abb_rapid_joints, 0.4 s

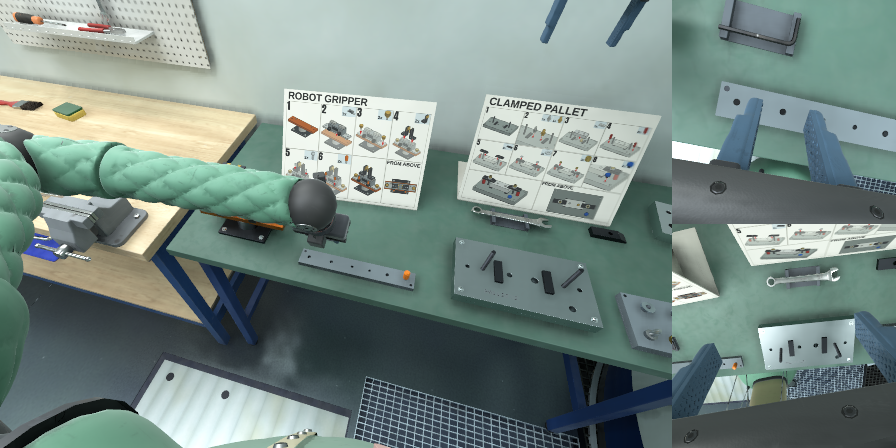R joints 98 49 -82 87 -85 105 -141, 860 -351 1327, 0 0 -100, 0 -100 0, 110. L joints 74 46 -97 134 44 -83 87, 583 98 980, 40 -4 -91, -11 -99 0, 36. Torso joints 802. Base. Head 8 49. Camera 142 10 1556, 64 10 -76, 15 -99 0
T_ROB_R: MoveAbsJ [98.4,48.8,-81.7,86.9,-85.4,104.7,-140.9], vmax, fine, tool0;
T_ROB_R: g_MoveTo 110.0;
T_ROB_L: MoveAbsJ [73.6,45.7,-97.0,134.5,44.1,-83.0,86.6], vmax, fine, tool0;
T_ROB_L: g_MoveTo 35.5;
Set_torso [801.6];
Set_base [0.0,0.0,0.0];
Set_head [8.5,49.3];

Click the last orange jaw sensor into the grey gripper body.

T_ROB_R: MoveAbsJ [98.5,48.8,-81.7,87.1,-85.4,104.6,-140.8], vmax, fine, tool0;
T_ROB_L: MoveAbsJ [71.3,32.6,-97.3,130.2,42.3,-88.5,93.2], vmax, fine, tool0;
T_ROB_L: g_MoveTo 29.5;
Set_head [8.5,49.2];
